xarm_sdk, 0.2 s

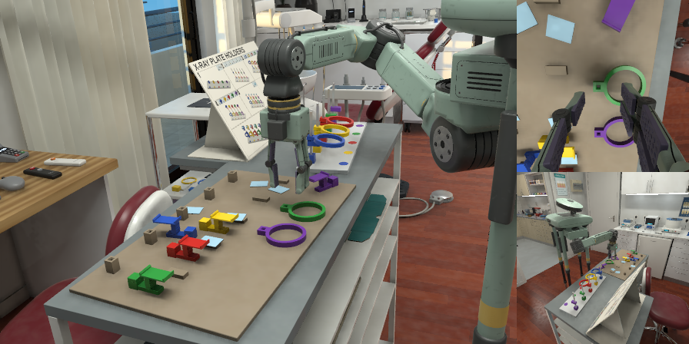R 501 204 77, 0 0 -100, -95 -31 0, 49. Base. Camera -137 894 468, 67 -64 -37, -71 -70 -7
arm.set_servo_cartesian([501.1, 204.2, 77.5, -180.0, 0.0, -72.2])
arm.set_gripper_position(348)
base.move(0.0, 0.0, 0.0)

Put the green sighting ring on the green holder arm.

arm.set_servo_cartesian([502.0, 203.8, 62.5, -180.0, 0.0, -72.2])
base.move(-0.1, -0.2, 0.0)
